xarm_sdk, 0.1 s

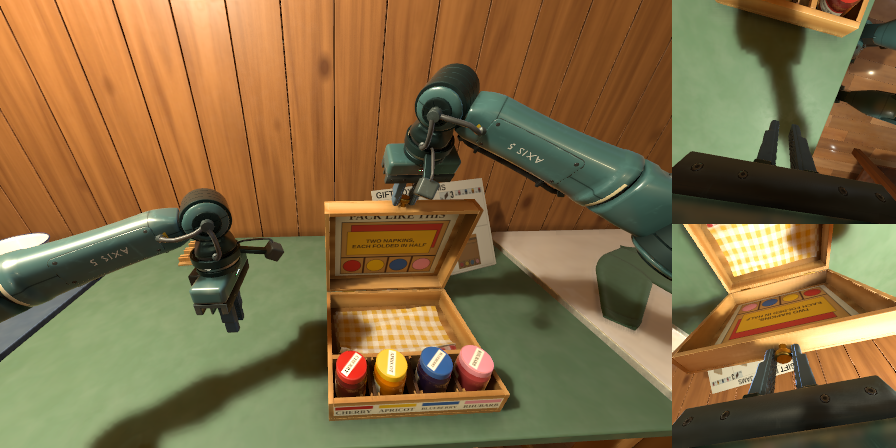R 568 -156 337, 53 -1 -85, -1 100 -1, 22. L 435 165 163, 0 0 -100, -100 0 0, 15. Base. Camera 120 -4 518, 88 -3 -46, -4 -100 0
right.set_servo_cartesian([568.0, -156.1, 337.3, -179.3, 31.9, -179.2])
right.set_gripper_position(169)
left.set_servo_cartesian([434.9, 165.1, 162.8, 179.9, -0.1, -89.8])
left.set_gripper_position(120)
base.move(0.0, 0.0, 0.0)

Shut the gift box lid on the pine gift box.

right.set_servo_cartesian([510.1, -155.9, 319.1, -179.6, 25.9, -179.4])
right.set_gripper_position(145)
left.set_servo_cartesian([435.2, 165.3, 162.6, 179.9, -0.1, -89.8])
base.move(0.1, 0.2, 0.0)
